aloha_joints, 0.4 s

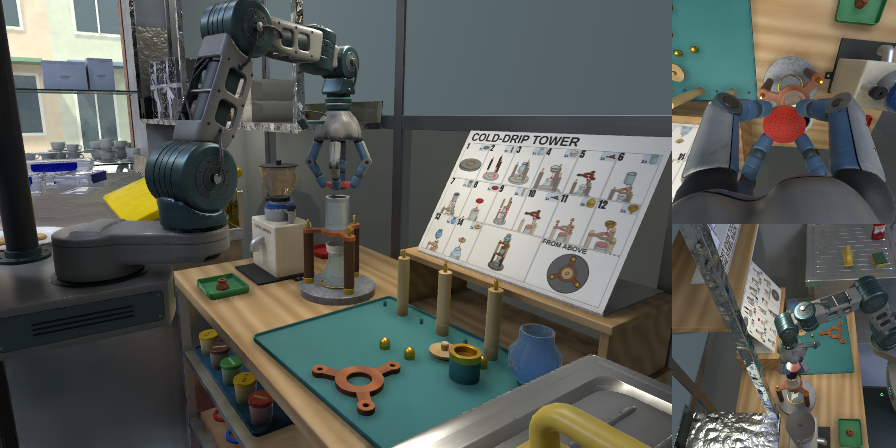R joints 29 -51 17 86 0 77 -30, 574 69 1041, -1 0 -100, 62 78 -1, 51, tips 0 -34 157, 35 0 157, 0 36 157, -36 0 157. Torso joints 584. Base. Camera 19 -871 1192, 49 84 -23, 86 -50 0
[0.510, -0.896, 0.304, 1.502, 0.003, 1.341, -0.519, 0.32, 0.000, -0.034, 0.157, 0.035, 0.000, 0.157, 0.000, 0.036, 0.157, -0.036, 0.000, 0.157, 0.584, 0.000, 0.000, 0.000]

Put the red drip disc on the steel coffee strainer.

[0.467, -0.884, 0.345, 1.474, -0.002, 1.325, -0.484, 0.23, 0.000, -0.021, 0.152, 0.013, 0.000, 0.149, 0.000, 0.015, 0.150, -0.014, 0.000, 0.149, 0.584, 0.000, 0.000, 0.000]
